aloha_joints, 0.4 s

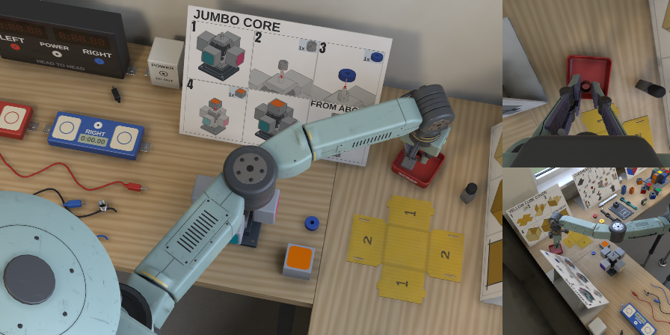R joints -2 96 93 42 92 83 137, 932 -232 807, 21 0 -98, 3 -100 0, 18. Torso joints 580. Base. Camera 6 -380 2278, 42 25 -87, 54 -84 1
[-0.027, 1.669, 1.627, 0.735, 1.604, 1.449, 2.396, 0.15, 0.580, 0.000, 0.000, 0.000]

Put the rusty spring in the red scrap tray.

[-0.033, 1.627, 1.645, 0.752, 1.621, 1.407, 2.381, 0.00, 0.580, 0.000, 0.000, 0.000]
